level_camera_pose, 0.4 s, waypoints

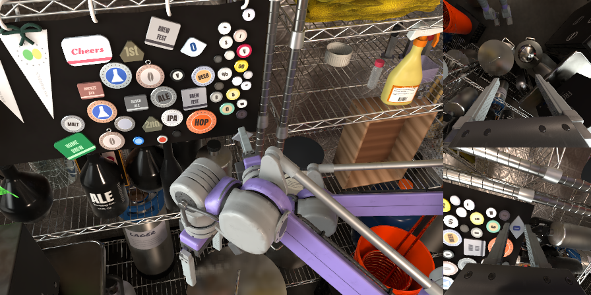R 57 667 693, -16 9 98, 17 98 -6, 33. L -34 689 360, 0 100 0, -55 0 -83, 80. Camera 1945, 0 71 70, 100 0 0
R514667423484509598517598494033 L492672340500600500445500417080

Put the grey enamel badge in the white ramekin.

R541666423497521598544588482000
